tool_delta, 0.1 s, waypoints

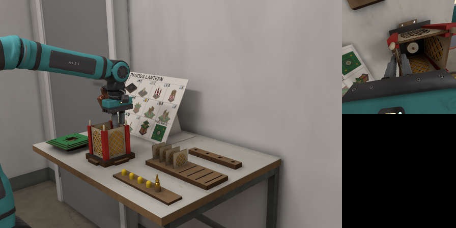R -212 394 1335, 0 100 0, -74 0 -67, 15. Camera 502, -1 25 97, 100 2 0

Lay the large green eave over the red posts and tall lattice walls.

R500500480500500501501
